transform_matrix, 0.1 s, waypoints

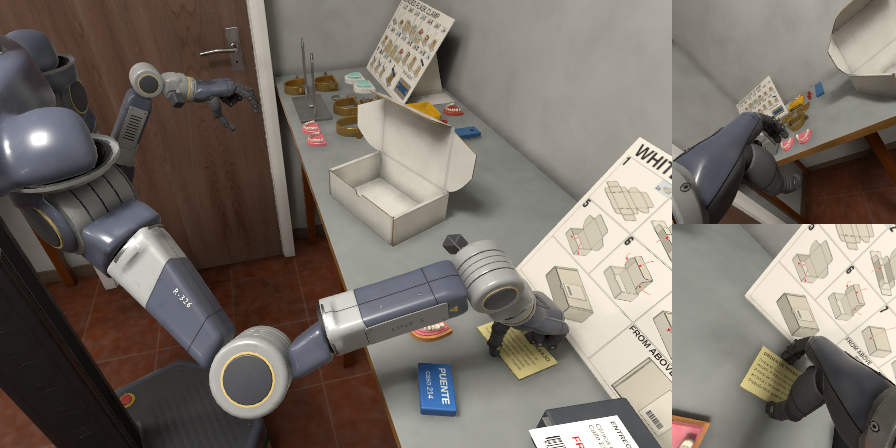R 579 -548 14, 1 0 -100, 98 -19 1, 69, tips 15 6 124, 23 91 125, 6 89 125, -10 41 60, -22 40 54. L 465 253 134, 47 -4 -88, -88 8 -47, 60, tips 15 -10 124, 24 -84 125, 6 -85 125, -10 -40 66, -21 -39 59. Base. Camera 123 -757 598, 40 67 -62, 84 -54 -3
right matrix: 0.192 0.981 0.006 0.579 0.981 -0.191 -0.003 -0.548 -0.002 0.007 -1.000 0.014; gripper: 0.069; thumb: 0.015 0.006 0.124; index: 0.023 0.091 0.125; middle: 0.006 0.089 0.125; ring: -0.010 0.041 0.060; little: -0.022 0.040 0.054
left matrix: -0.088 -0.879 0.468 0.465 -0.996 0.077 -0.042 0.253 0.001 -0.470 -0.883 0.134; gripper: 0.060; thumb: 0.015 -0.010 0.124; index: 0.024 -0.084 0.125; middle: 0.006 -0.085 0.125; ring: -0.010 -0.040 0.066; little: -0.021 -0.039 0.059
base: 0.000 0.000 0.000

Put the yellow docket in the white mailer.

right matrix: 0.192 0.981 0.003 0.585 0.981 -0.192 0.000 -0.529 0.001 0.003 -1.000 0.012; gripper: 0.054; thumb: 0.015 0.012 0.124; middle: 0.006 0.084 0.125; little: -0.021 0.040 0.054
left matrix: -0.081 -0.879 0.470 0.466 -0.997 0.073 -0.035 0.252 -0.004 -0.472 -0.882 0.134; ring: -0.010 -0.040 0.065; little: -0.021 -0.039 0.060
base: 0.000 0.000 -0.001
